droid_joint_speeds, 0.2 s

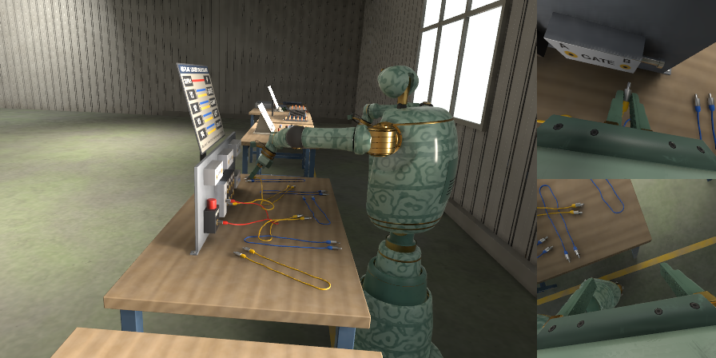R joints 8 100 5 138 111 -77 50, 387 -324 1068, 38 15 -91, 38 -93 1, 110. L joints 95 12 -103 60 86 -85 111, 686 148 954, 47 26 -84, 49 -87 0, 13. Torso joints 333. Base. Camera -351 1580 1429, 53 -81 -27, -83 -56 4

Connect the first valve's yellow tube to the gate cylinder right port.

[0.00, 0.00, 0.00, 0.00, 0.00, 0.00, 0.00, 0.00, 0.00, 0.00, 0.00, 0.00, 0.00, 0.00, 0.00, 1.00, 0.000, 0.000, 0.000, 0.00]
